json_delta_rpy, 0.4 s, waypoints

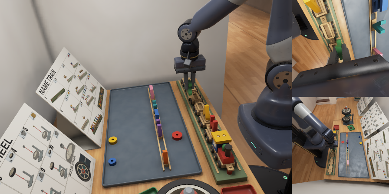R 334 -163 124, 1 -2 -100, 100 0 1, 13. Base. Camera 518 661 601, -1 -85 -52, -99 7 -10

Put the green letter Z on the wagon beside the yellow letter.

{"arm": {"position": {"x": -34.9, "y": 44.1, "z": -19.1}, "rotation": {"roll": 0.7, "pitch": 0.0, "yaw": 0.0}, "grip": 0.06}, "base": {"forward": 0.1, "left": -0.2, "turn_left": 0.0}}
